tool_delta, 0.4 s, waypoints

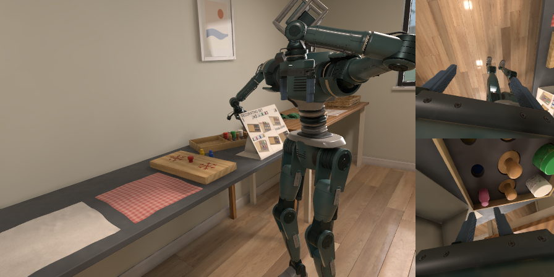R 250 417 1887, 41 89 19, -41 0 91, 37. L 288 113 907, 0 100 0, -42 0 91, 110. Base. Camera 1336, -2 25 97, 100 8 0

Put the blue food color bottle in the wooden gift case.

R633465408500521500500 L500500501
